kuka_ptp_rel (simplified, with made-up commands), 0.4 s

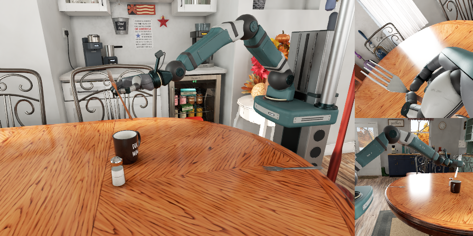R joints -17 42 80 -16 88, 808 264 241, 56 79 -24, 79 -60 -14, 0, tips 17 36 107, 19 53 107, 6 44 65. Torso joints 489. Camera 747 982 395, -17 -93 -33, -98 19 -2

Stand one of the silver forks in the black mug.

PTP_REL {A1 0.16, A2 4.23, A3 -3.97, A4 1.67, A5 5.82}
GRIP(0.2)
